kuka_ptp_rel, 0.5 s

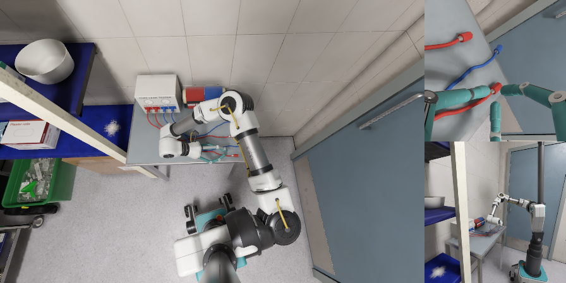R joints 115 1 -131 95 -72 109 60, 405 -154 54, -14 -86 -50, -89 -11 43, 17, tips 0 -15 200, 13 7 200, -12 7 200. Torso joints 247. Base. Camera 149 -18 945, 34 -10 -93, -28 -96 0

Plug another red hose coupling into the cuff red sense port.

PTP_REL {A1 -0.66, A2 2.33, A3 -1.05, A4 0.52, A5 0.81, A6 -0.67, A7 1.70}
GRIP(17.3)
